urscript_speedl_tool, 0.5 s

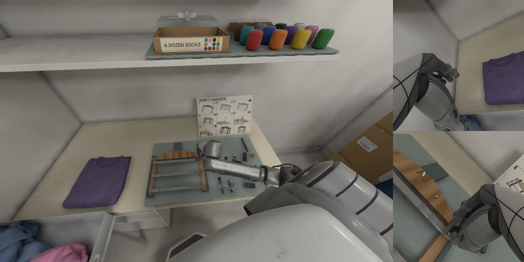R 32 710 468, 1 100 0, -35 0 94, 10, tips 16 37 134, 26 62 135, 6 64 135, -11 46 60. L -605 364 92, 0 100 0, 48 0 -88, 104, tips 9 10 133, 25 -112 135, 6 -113 135, -11 -113 131. Base. Head -29 46. Camera 1535, 0 72 70, 100 0 0

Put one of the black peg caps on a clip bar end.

speedl(in_tool([0.003, 0.001, 0.004, 0.00, 0.00, 0.00]), a=5) # right
rq_move(255) # right
set_thumb([0.000, 0.000, 0.000]) # right
set_index([0.000, 0.000, 0.000]) # right
set_middle([0.000, 0.000, 0.000]) # right
set_ring([0.000, 0.000, 0.000]) # right
speedl(in_tool([0.000, 0.001, 0.000, 0.00, 0.00, 0.00]), a=5) # left
rq_move(0) # left
set_thumb([0.000, 0.000, 0.000]) # left
set_index([0.000, 0.000, 0.000]) # left
set_middle([0.000, 0.000, 0.000]) # left
set_ring([0.000, 0.000, 0.000]) # left
set_base([0.000, 0.000, 0.000])
set_head([0.00, 0.00])
